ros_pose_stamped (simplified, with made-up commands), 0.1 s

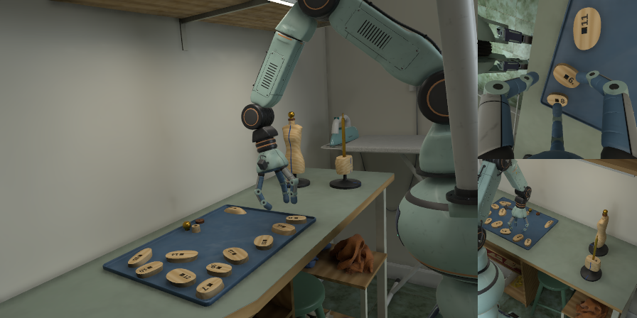R 378 75 96, -29 6 -96, 93 -21 -29, 68, tips 0 -42 146, 36 21 146, -37 21 146. Base. Camera -129 950 419, 58 -79 -19, -81 -58 -9
pose: {position: {x: 0.3784, y: 0.0748, z: 0.0957}, orientation: {x: -0.773, y: -0.617, z: 0.093, w: 0.114}}
gripper: {position: 0.0676}
thumb: {thumb_x: 0.0000, thumb_y: -0.0416, thumb_z: 0.1463}
index: {index_x: 0.0362, index_y: 0.0205, index_z: 0.1463}
middle: {middle_x: -0.0366, middle_y: 0.0211, middle_z: 0.1462}
base: {forward: 0.0000, left: 0.0000, turn_left: 0.000}

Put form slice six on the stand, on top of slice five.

pose: {position: {x: 0.3720, y: 0.0763, z: 0.0628}, orientation: {x: -0.773, y: -0.617, z: 0.093, w: 0.114}}
thumb: {thumb_x: 0.0000, thumb_y: -0.0414, thumb_z: 0.1463}
index: {index_x: 0.0363, index_y: 0.0205, index_z: 0.1462}
middle: {middle_x: -0.0367, middle_y: 0.0212, middle_z: 0.1461}
